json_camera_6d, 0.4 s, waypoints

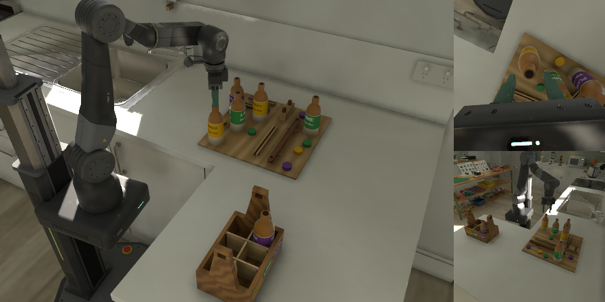R -42 -184 1468, 0 76 65, -8 -65 75, 48. Camera 1924, 0 -76 -65
{"arm": {"position": [-0.042, -0.184, 1.468], "rotation": [-0.997, 0.050, -0.060, -0.078, -0.653, 0.753], "gripper": 0.048}}

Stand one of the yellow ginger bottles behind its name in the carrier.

{"arm": {"position": [-0.041, -0.153, 1.495], "rotation": [-0.996, 0.054, -0.065, -0.085, -0.652, 0.754], "gripper": 0.048}}
